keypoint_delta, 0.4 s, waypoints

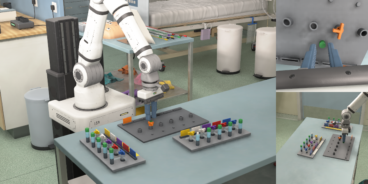R 34 701 1662, 0 100 -1, -69 -1 -72, 24. Base. Camera 1604, -1 34 94, 100 3 0

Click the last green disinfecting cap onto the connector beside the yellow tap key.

R500521499499500501499500501 B500500500
